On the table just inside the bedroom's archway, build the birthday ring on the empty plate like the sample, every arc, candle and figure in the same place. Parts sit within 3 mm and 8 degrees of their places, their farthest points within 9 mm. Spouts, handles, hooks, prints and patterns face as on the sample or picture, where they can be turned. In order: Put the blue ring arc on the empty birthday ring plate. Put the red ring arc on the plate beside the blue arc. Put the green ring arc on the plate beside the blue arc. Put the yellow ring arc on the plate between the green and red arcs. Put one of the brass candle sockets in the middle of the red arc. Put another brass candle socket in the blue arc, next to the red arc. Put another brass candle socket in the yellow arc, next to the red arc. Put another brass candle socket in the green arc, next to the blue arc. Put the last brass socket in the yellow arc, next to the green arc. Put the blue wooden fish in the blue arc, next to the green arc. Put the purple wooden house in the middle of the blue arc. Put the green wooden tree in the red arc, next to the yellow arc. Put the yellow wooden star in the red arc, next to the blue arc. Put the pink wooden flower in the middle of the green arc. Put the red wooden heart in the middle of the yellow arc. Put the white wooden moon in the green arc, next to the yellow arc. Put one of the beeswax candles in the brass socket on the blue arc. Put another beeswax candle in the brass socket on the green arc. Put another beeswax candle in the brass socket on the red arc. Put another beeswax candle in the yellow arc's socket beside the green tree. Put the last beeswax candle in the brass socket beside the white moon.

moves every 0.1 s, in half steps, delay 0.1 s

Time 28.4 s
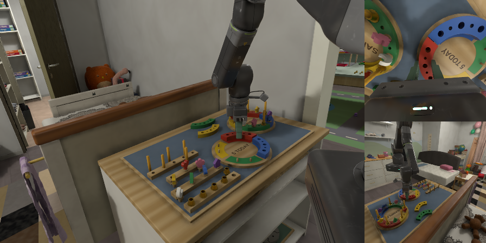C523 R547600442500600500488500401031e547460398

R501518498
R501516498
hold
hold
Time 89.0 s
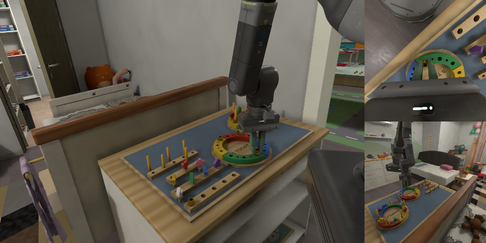C523 R552595403500600500400500493013e543446386

R501514498
R501516498
R501516498
R501514498
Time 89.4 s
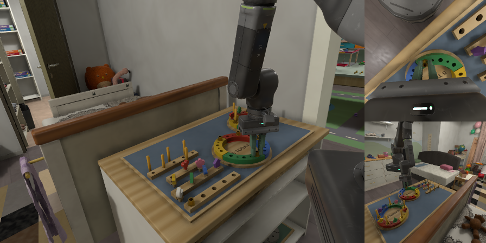C523 R552597403500600500400500493013e542448387

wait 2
R501506498
R501500498500500500513
R501498498
hold
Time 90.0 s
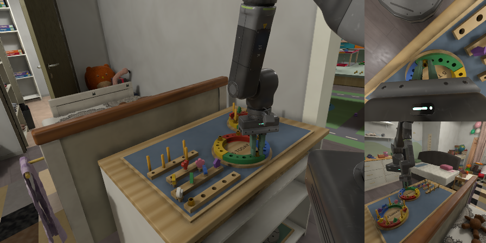C523 R552597403500600500400500493013e542448387

hold
hold
hold
R501494498
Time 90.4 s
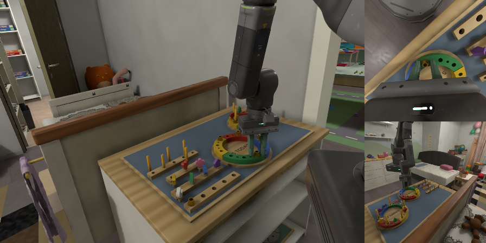C523 R552597403500600500400500493026e542448387

R498476495
R490460487
R467462470500498500500
R444476452500496500500
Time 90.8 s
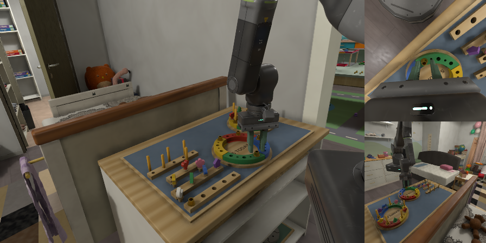C523 R551592402500600500400500493026e542443384

R428490437500494500500
R421500432500494500500
R420504430499492502500
R421506432499492502500
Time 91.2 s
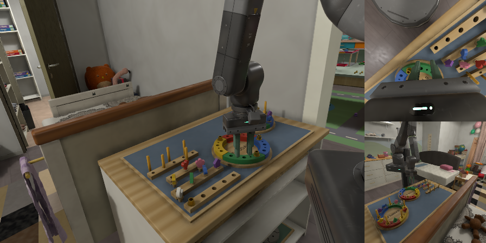C523 R536589390501600501401501489026e529440372

R421506432500492500500
R419506432500490500500
R420504430499490502500
R421504432499492502500
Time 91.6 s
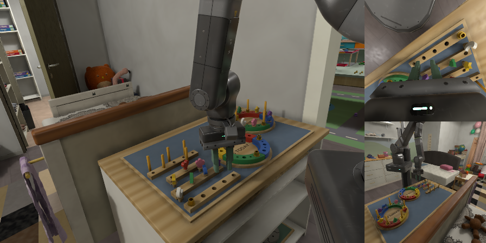C523 R516591373501600501402501481026e511442353

R429506440497494501500
R439506448497494501500
R451506459
R465506469500498500500
